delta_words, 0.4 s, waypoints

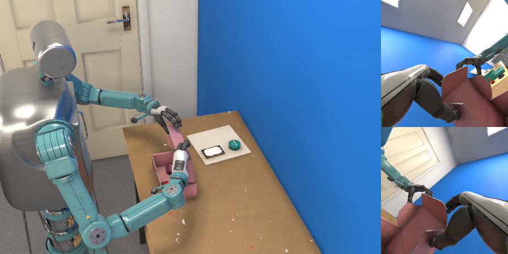R -22 1184 1393, 21 52 82, 6 -85 52, 75, tips 14 1 124, 22 91 125, 4 91 125. L -66 1184 1563, 59 53 -61, -31 85 43, 75, tips 14 -2 124, 21 -92 126, 4 -91 125. Base. Camera 2183, 0 60 80, 100 0 0

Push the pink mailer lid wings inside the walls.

R left 3 down 1 away 7 tipaway 0 close 2t502502501i500500500m500500500 L right 1 down 1 near 8 tipaway 0 close 1t502499500i500500500m500500500 B500500500
